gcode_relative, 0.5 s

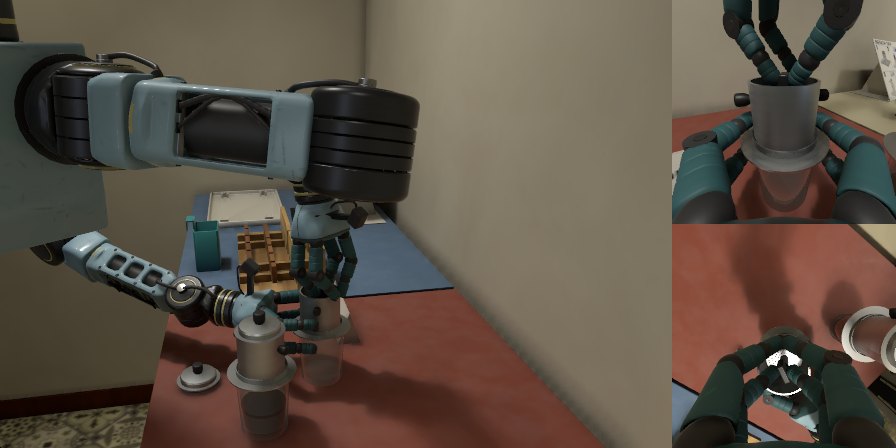R 344 -294 157, 0 -17 -99, -100 4 -1, 0, tips 18 -7 131, 19 6 130, -19 10 131, -19 -12 131. L 344 -272 90, 43 -90 -4, -90 -43 0, 55, tips 19 36 131, 19 -36 131, -19 -39 131, -19 41 131. Base. Camera -188 -780 498, 71 63 -32, 66 -75 0

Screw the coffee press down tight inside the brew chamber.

T1 G91 G1 X-11.4 Y7.4 Z0.6 A0.0 B-0.2 C-44.4 S6.2
T1 M100 (thumb) 0.0 -8.3 0.4
T1 M100 (index) 0.0 9.8 1.6
T1 M100 (middle) 0.0 8.9 1.2
T1 M100 (ring) 0.0 -6.1 1.5
T2 G91 G1 X0.0 Y0.0 Z0.0 A0.0 B0.0 C0.0 S40.8
